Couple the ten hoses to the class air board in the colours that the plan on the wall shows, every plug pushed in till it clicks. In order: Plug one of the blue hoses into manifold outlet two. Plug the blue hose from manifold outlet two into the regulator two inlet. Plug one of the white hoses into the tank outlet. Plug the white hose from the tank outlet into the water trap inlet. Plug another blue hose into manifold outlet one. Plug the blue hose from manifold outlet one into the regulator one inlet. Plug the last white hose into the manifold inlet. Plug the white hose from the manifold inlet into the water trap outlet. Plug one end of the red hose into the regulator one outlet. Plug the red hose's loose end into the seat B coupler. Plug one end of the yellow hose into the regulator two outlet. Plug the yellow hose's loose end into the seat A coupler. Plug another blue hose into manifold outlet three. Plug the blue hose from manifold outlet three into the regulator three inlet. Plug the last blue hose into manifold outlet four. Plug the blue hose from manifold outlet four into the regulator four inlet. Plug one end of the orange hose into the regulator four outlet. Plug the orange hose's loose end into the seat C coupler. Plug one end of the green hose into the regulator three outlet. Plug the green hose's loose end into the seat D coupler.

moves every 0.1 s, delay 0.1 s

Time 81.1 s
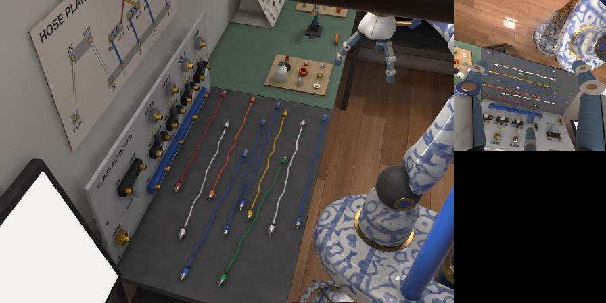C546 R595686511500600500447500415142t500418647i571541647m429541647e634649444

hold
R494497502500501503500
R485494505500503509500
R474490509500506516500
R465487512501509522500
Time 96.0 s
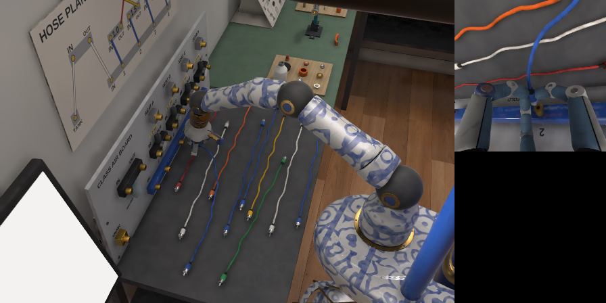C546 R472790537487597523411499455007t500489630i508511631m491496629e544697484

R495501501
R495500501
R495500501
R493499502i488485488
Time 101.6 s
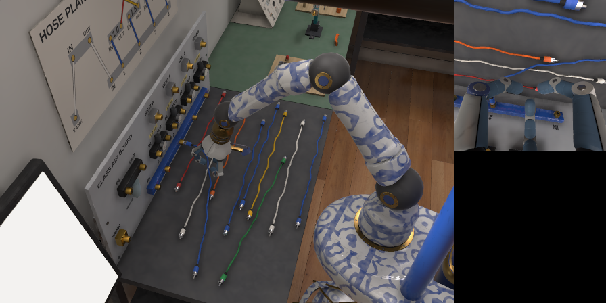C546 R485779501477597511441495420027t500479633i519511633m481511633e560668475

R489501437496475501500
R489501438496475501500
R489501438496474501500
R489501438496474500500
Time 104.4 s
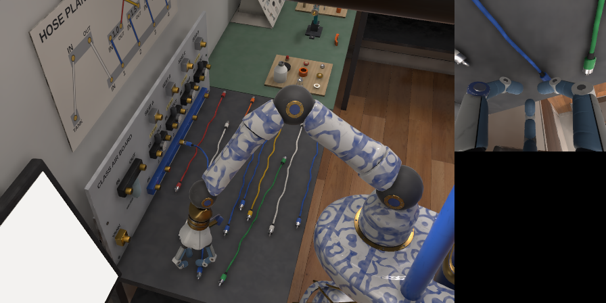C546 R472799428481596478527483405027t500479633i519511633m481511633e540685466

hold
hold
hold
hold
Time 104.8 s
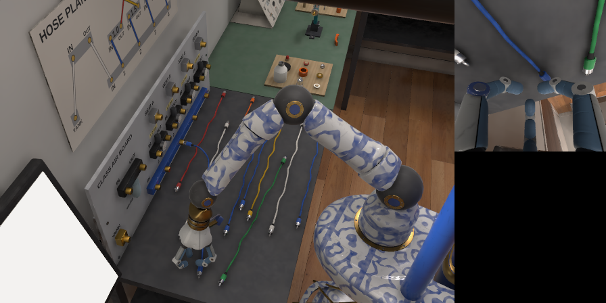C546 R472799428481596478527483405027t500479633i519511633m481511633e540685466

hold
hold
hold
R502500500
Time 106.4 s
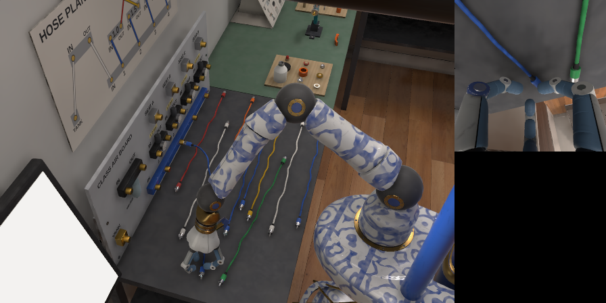C546 R478800426482596477532483407027t500479633i519511633m481511633e541683466

R506501498
R504503499
R502505499
R500505500
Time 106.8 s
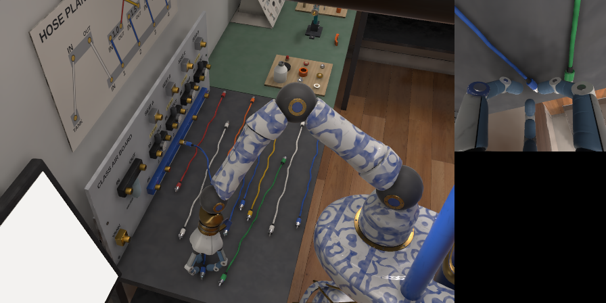C546 R480802425483596477534483407027t500479633i519511633m481511633e541684466

R500505500
R500505500
R500505500
R500504500
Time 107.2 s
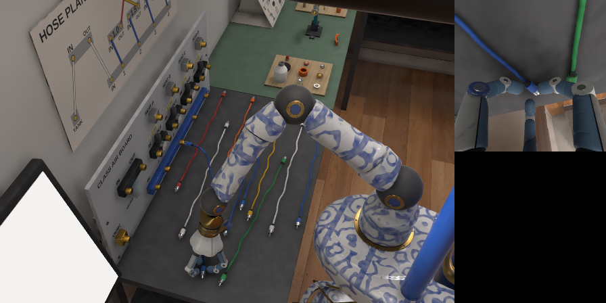C546 R480804425483596476534483407027t500479633i519511633m481511633e540685465

R500504500
R500504500
R500505500
R501504500
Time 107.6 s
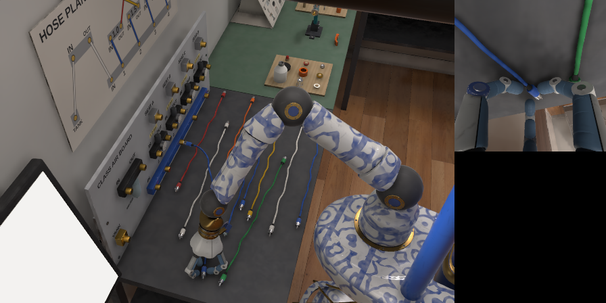C546 R479805425483596477534484407027t500479632i518511633m481511633e539686465

R500499500t500499501
hold
hold
R501500500
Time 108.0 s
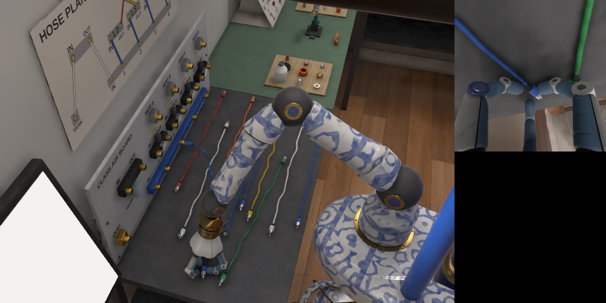C546 R479805425483596477534484407027t500479632i518511633m481511633e539686465

hold
hold
R500501501500498500500t500503501i497498500m504498500
R500502502500497500500t500504501i496497500m505498500
Rt500504501i495497500m505498500
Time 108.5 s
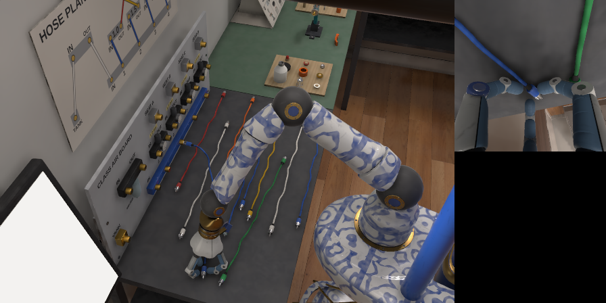C546 R480805425483596476535484408026t500480632i518510633m481510633e539686466

R501502500499499499500t500504500i495497499m505497499
R501502499t500503500i498499499m505497499
Rt500498500i500500499m505497499
Rm506498500
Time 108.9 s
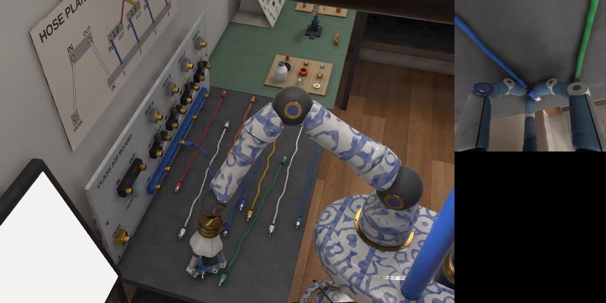C546 R480806426484596476537483409015t500485632i514508633m486507633e539687467

Rt500505498i491495495m509496494
Rt500512493i483490488m516492486
Rt500516490i477487481m521489479
R500498500t500514491
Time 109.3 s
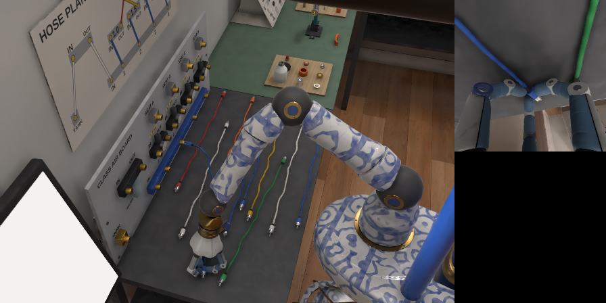C546 R480806426484596475537483409011t500487631i514508632m489503632e539687467

R500493500t500510494i483487487m516498489
R500487500t500507496i487487490m513501492
R500484500
R500482500
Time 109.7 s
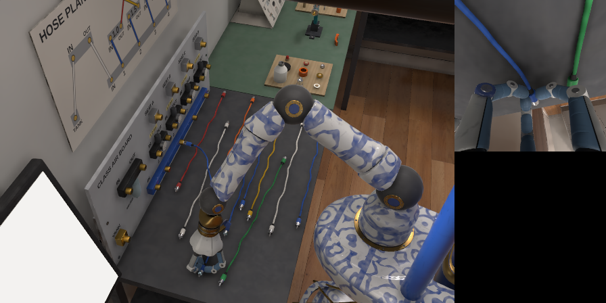C546 R480803426484596475537483409007t500489630i509511631m491497629e541685467

R500482500
R500488500
hold
hold
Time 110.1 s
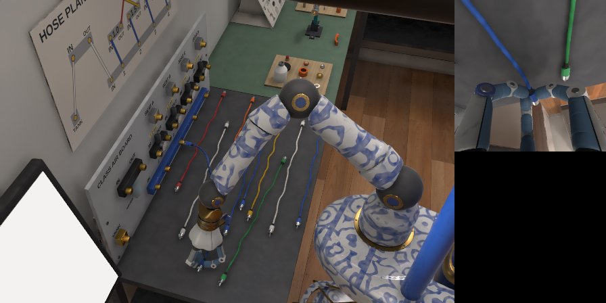C546 R480797426484596476537483409007t500489630i509511631m491497629e543682468

hold
R500488501
R500476504
R500468514501502500500
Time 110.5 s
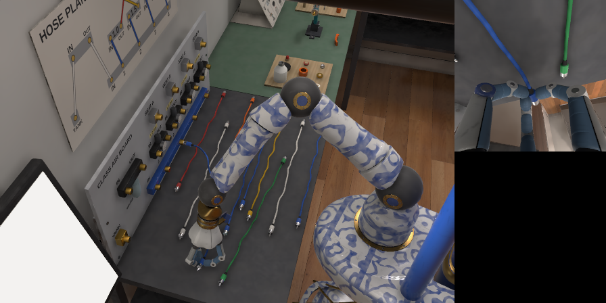C546 R480794426484596475537483409007t500489630i509511631m491497629e544681468

R500467526501506500500t500508495i486486488m514500491
R500470543501514501500t500510493i485485485m516499488
R500474555501522501500t500511492i483484483m518498486
R500479561502526501500t500512492i482483482m519498485
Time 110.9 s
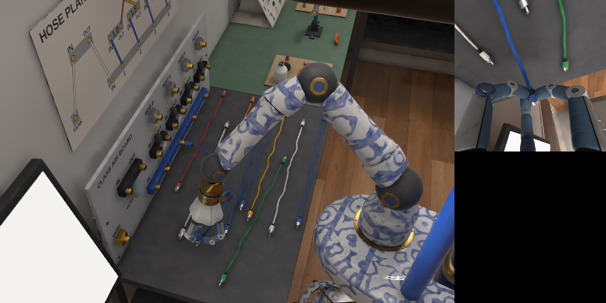C546 R480779443478596481519485403007t500490630i508512631m491497629e556670472

R500482562503527500500
R503482563503528500500
R505480563503528500500
R509477561503528500500
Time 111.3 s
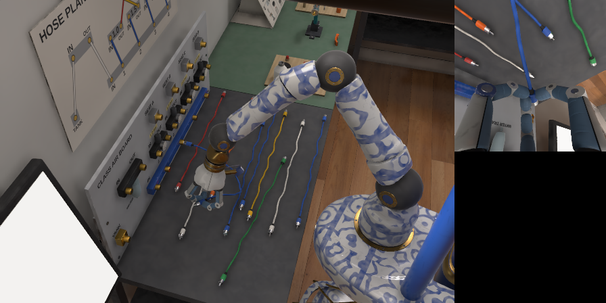C546 R481771469473596494479488403007t500490630i507512631m491497629e565664472

R512475559503528500500
R516472557504529499500
R518470555504528499500
R518469554503528499500
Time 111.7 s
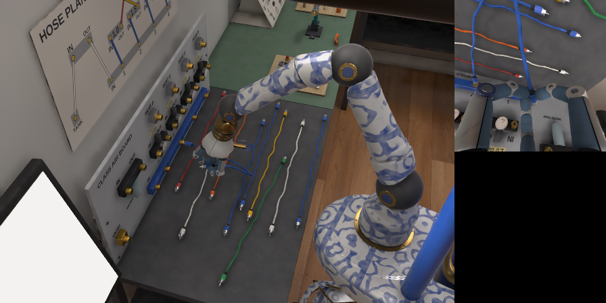C546 R488760494474596509442492419007t500490630i507512631m491497629e572658469

R517471555503528498500t500511492i484481483
R505480556503528498500
R490492554503526498500
R473510541502520498500
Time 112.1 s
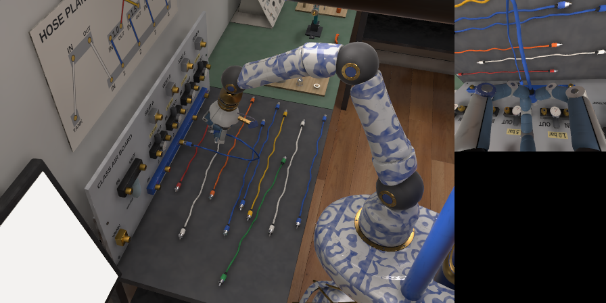C546 R491751517482596521415495448007t500490630i507512631m491497629e570660471

R462524525502513498500
R459527514502506499500
R462522510
R469515508501500501500
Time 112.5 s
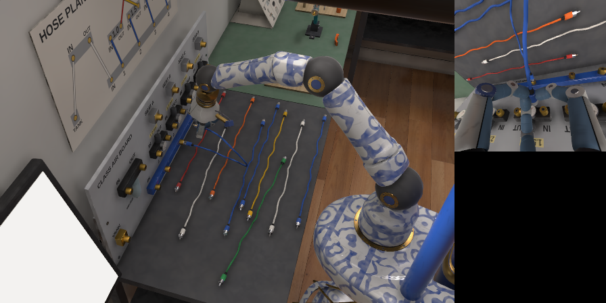C546 R476760526487596524409497459007t500490630i507512631m491497629e554675477

R475511506
R486506503
R495502501
Rt500510493i486481484m517499487
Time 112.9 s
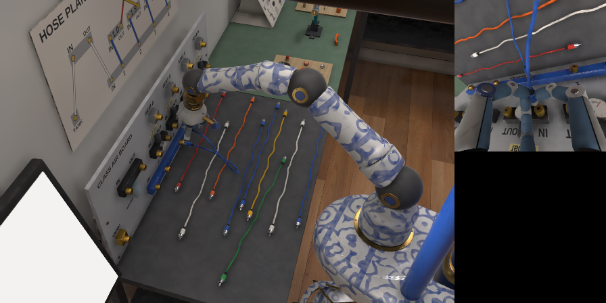C546 R470763528486596524409497459007t500490630i507512631m491497629e549682478

Rt500506496i490483489m514501492
hold
hold
R499500500500499499500t500507495m514502491
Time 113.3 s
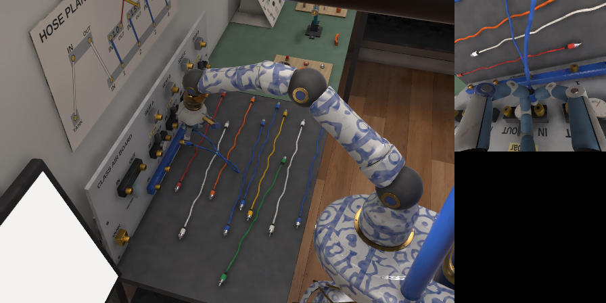C546 R470763528486596524409497459007t500489630i508511631m491496629e549682478

R497500500499497498500
R496500500499495497500
R497500501499495496500
R497499501499496497500
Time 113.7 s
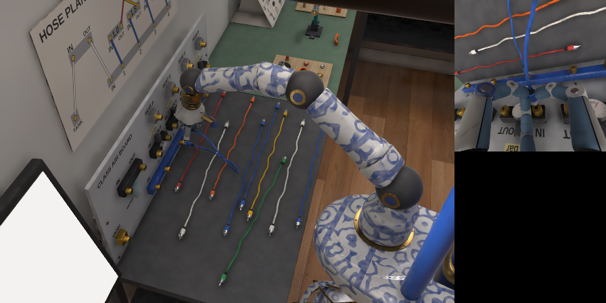C546 R468763528488597522411500454007t500489630i508511631m491496629e547685479

R496500501
R495500501
R495500501
R494500502
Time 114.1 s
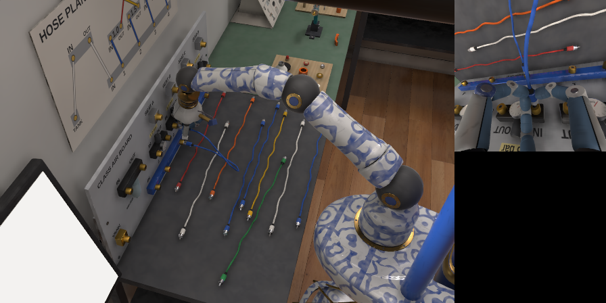C546 R467763529489597521412501452007t500489630i508511631m491496629e545689480

R492500503t500508495i489483487m515502491
R491500502t500510493i486483484m516501489
R490500502t500513491i484483482m518501487
R489500502i483483481m519501486
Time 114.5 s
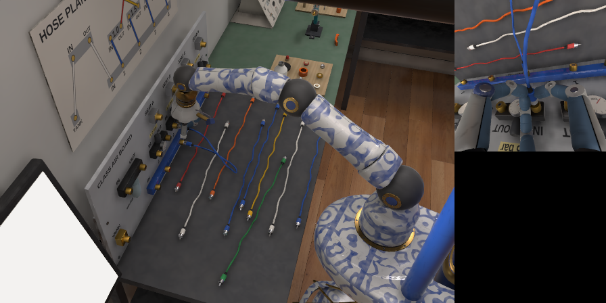C546 R465762530490597521412501453008t500487630i509509631m491495629e543692480

R488501502i482486483m518499486
Rm518499485
R492500501
R494500500
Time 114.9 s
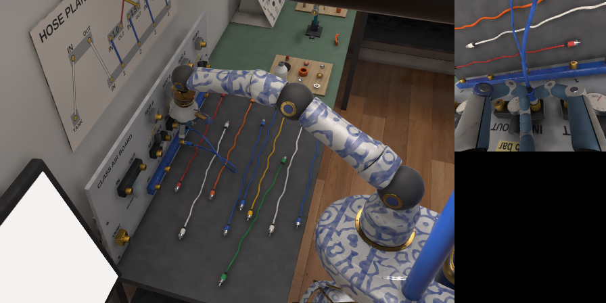C546 R464763530490597521412501453008t500487630i509509631m491495629e542695480

R498500499
R501500498
R502500498
R501500498
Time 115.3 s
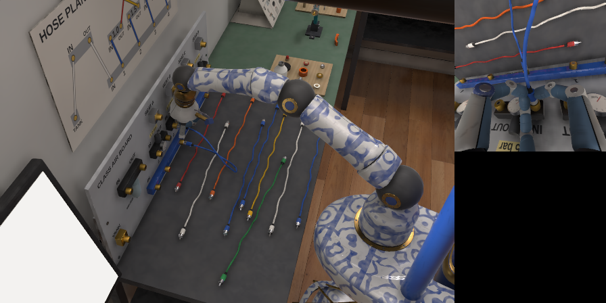C546 R465763530489597522412501452007t500488630i508510631m491495629e544691480

hold
R500500499
hold
Ri484483483m519499485
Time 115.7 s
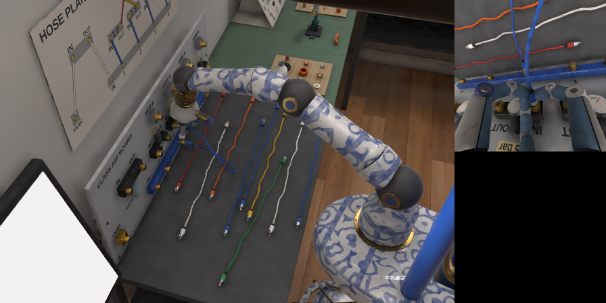C546 R465763529489597522412501452007t500489630i507511631m491496629e544691480

hold
Rt500508495i488489490m512497491
Rt500502499i497497498m504500498
R499500500t500499500i501500500m499500500
R500500500t500498500i501500500m499501500
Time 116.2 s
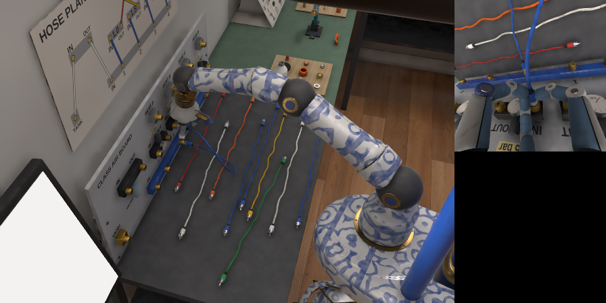C546 R465763529489597522412501452009t500488630i508512632m490495630e544691480

R502500499i501500500m499501500
R505499498t500498500i502501500m499502500
R507496498t500493501i507502500m492508501
R509492498i510500500m489510501
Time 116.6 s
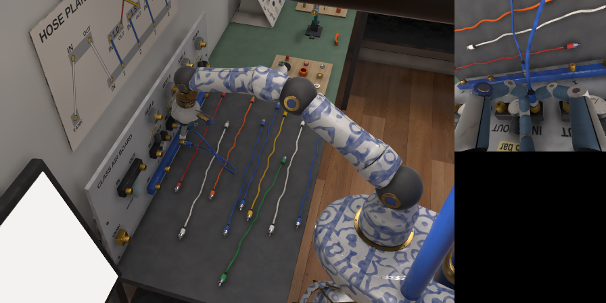C546 R466762529489597522412501452015t500484631i511513632m487497630e545689480

R511488497t500495501i507499501m491515502
R516488495t500498501i504498501m497509502
R522489491500499500500t500499501m501505502
R529489486499496500500m502501501
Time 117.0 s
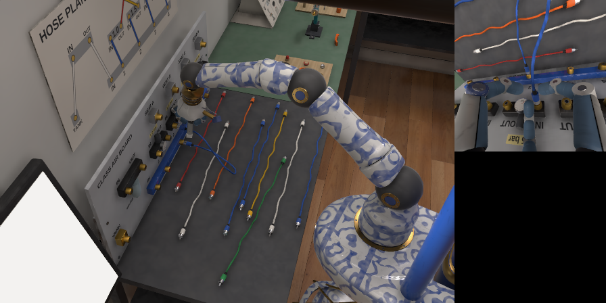C546 R473758526489597522412501452028t500479632i518512632m480510632e551679478

R531491477499491501500
R525498463498483502500
R514507452497476502500
R499516448497473502500i501499500
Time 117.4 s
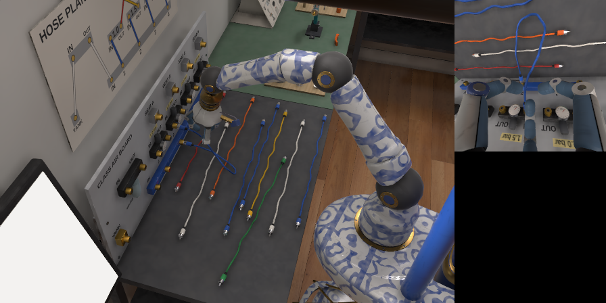C546 R482757512481597517425497433027t500479632i518511632m481511633e563665473

R487522447496472502500
R482524447496471502500
R481524448495471502500
R481524448495472501500
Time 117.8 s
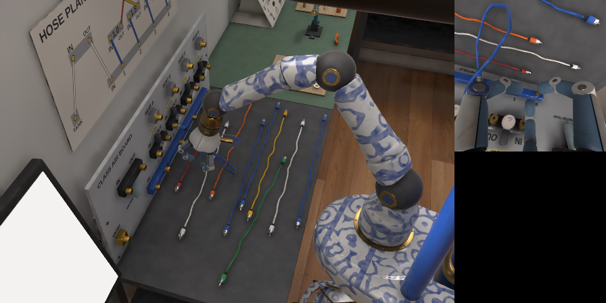C546 R475767489474597503459492409027t500479632i519510632m481511633e561668474

R480526449495472501500
R480528450495472501500
R482530453495473501500
R485534461496478501500
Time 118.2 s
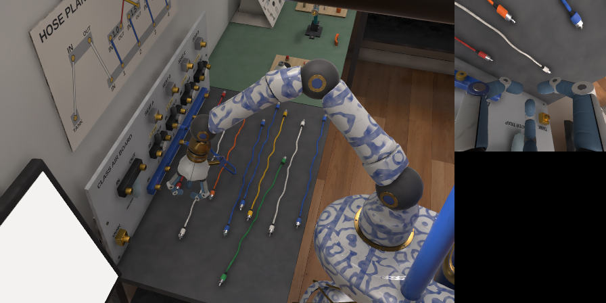C546 R467778468476596487498486401027t500479632i519510632m481511633e552678478

R489537471497484501500
R493537481499491501500
R496534490
R499528496
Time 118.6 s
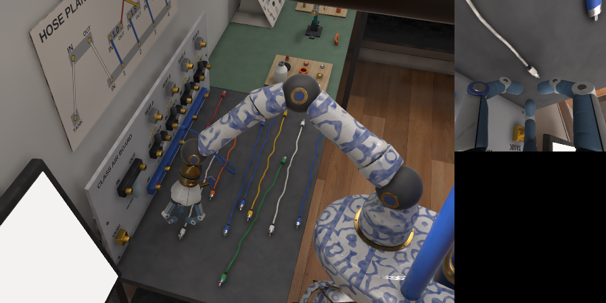C546 R463794459478596481513484402027t500479632i519510632m481511633e544689479

R500521499
R500511500
hold
R500499500500500500500
